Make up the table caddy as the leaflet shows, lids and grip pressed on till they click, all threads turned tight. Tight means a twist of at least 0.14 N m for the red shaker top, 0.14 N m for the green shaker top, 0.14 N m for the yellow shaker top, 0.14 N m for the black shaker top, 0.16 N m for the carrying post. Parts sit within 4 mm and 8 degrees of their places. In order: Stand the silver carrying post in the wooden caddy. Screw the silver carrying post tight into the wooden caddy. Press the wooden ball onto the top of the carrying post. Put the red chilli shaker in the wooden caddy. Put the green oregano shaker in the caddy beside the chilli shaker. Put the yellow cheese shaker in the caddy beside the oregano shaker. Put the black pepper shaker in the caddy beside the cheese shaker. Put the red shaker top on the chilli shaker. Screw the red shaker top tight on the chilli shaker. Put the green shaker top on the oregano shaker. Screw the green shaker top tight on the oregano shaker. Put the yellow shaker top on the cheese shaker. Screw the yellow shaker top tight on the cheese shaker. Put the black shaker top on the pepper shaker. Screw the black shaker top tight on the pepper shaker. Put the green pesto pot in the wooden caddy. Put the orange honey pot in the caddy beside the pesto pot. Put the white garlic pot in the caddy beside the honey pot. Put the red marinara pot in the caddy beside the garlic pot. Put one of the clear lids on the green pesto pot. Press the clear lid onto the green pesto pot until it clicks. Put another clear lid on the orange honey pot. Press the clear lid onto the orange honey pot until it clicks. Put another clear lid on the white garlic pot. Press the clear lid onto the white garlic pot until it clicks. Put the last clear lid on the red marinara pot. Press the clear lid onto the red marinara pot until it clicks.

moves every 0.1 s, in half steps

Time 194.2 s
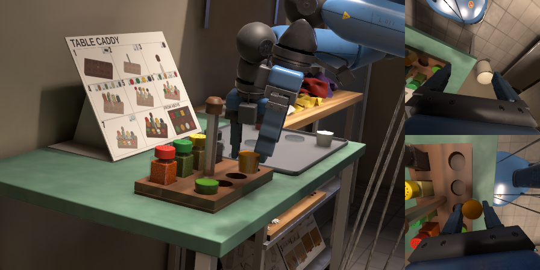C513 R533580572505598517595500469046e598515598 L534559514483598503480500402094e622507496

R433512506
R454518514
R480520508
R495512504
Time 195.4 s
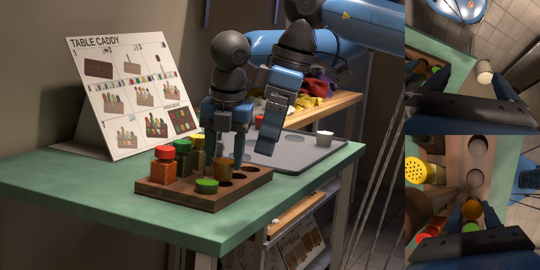C513 R520584571504599517597500477046e590513595 L534559514483598503480500402094e622507496

R502516499
R499522498
R499524498
R500518500
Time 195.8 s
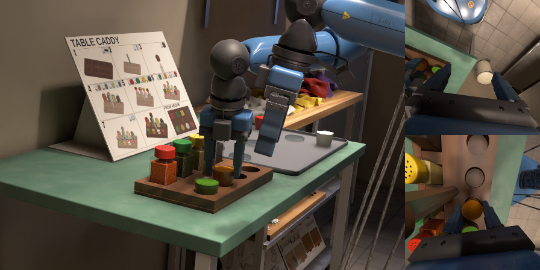C513 R521589571504598517597500477046e589513594 L534559514483598503480500402094e622507496

R500512500500500500510
R500506500
R500502500
hold
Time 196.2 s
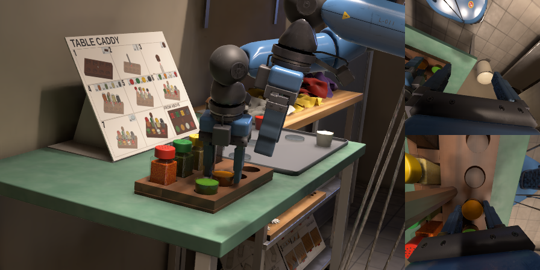C513 R521591571504598517597500477055e588512594 L534559514483598503480500402094e622507496

hold
hold
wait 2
R500484500
R502466501500500500506
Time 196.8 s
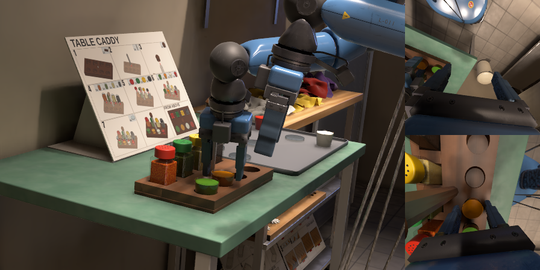C513 R521588571504599517597500477056e589513594 L534559514483598503480500402094e622507496

R516444499
R537430499
R561438502
R581456513499504498500
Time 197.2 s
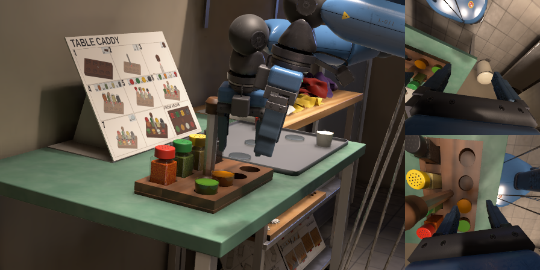C513 R531575572504599517597500477062e598515598 L534559514483598503480500402094e622507496

R583468548498516499500
R574476584496528501500
R558482610494536502500
R544486623494538502500
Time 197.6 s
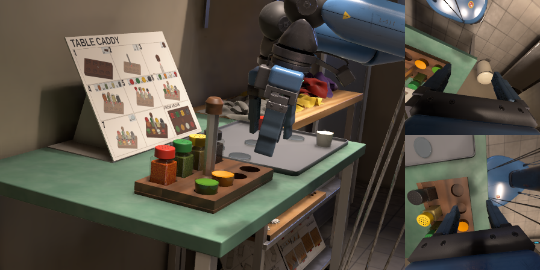C513 R545570591505599511590500456062e616517607 L534559514483598503480500402094e622507496

R535488627496540501500
R529490629496540501500
R525492630497540503500
R523494631497540505500
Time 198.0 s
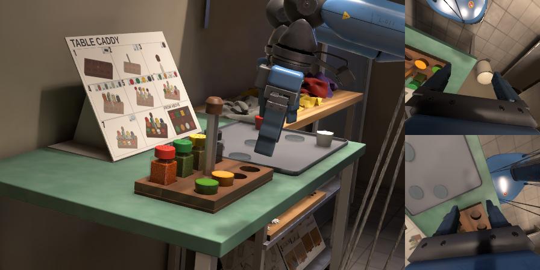C513 R551568619506600505572499431062e626517606 L534559514483598503480500402094e622507496

R527498630497538505500
R531500631497536505500
R536502631496532507500
R541504628496530507500
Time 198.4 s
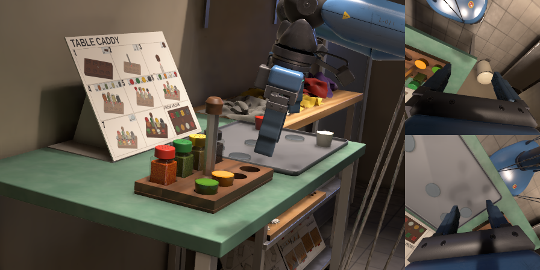C513 R559568648501600499552499415062e623517602 L534559514483598503480500402094e622507496

R548508625496526507500
R556512621497520509500
R565518616497514511500
R573524610498510513500
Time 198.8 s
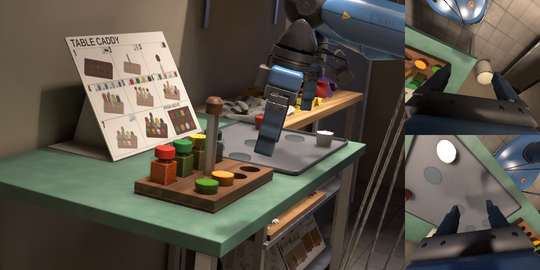C513 R569570670494600496541499409062e616517606 L534559514483598503480500402094e622507496

R578530604496506514500
R579534595495504512500
R573540568498502509500
R562546540
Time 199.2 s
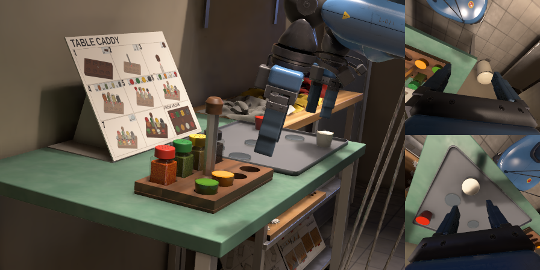C513 R588579691484598493538499407062e613517616 L534559514483598503480500402094e622507496

R541542519500502500500
R523530508
R511516501502500499500
hold
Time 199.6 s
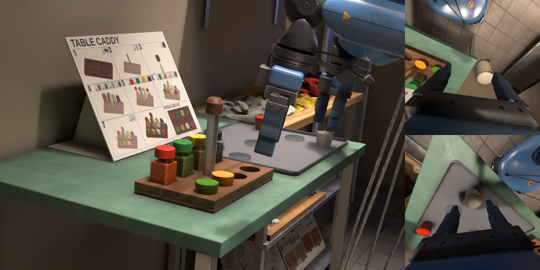C513 R592585692484598493537499407062e614517618 L534559514483598503480500402094e622507496

hold
hold
hold
R502514499
R501528498
